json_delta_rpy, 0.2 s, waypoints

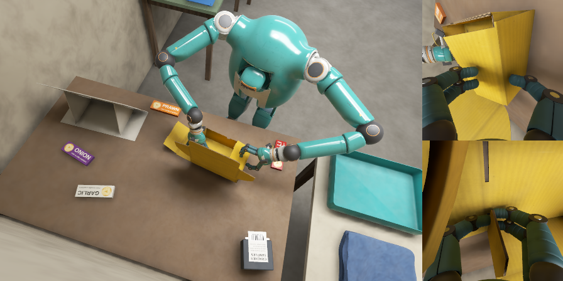R 513 -57 8, 27 26 -93, -21 96 21, 0, tips 0 -10 129, 12 6 130, -12 4 131. L 442 157 88, 32 -71 -63, 14 69 -71, 48, tips 0 35 130, 12 -30 130, -12 -30 131. Base. Camera 948 247 1146, -42 -22 -88, -56 83 5

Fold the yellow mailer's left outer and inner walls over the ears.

{"right": {"position": {"x": -0.4, "y": -1.2, "z": -12.2}, "rotation": {"roll": 0.6, "pitch": -3.1, "yaw": -0.4}, "thumb": {"thumb_x": 0.0, "thumb_y": 8.2, "thumb_z": -4.3}, "index": {"index_x": 0.0, "index_y": -7.6, "index_z": -4.1}, "middle": {"middle_x": 0.0, "middle_y": -6.3, "middle_z": -4.4}}, "left": {"position": {"x": 1.7, "y": -3.0, "z": -4.2}, "rotation": {"roll": 7.5, "pitch": 1.6, "yaw": 2.3}, "grip": 0.37, "thumb": {"thumb_x": 0.0, "thumb_y": -0.4, "thumb_z": 0.5}, "index": {"index_x": 0.0, "index_y": 0.1, "index_z": -0.1}, "middle": {"middle_x": 0.0, "middle_y": -0.2, "middle_z": -0.1}}, "base": {"forward": 0.0, "left": 0.1, "turn_left": 0.0}}
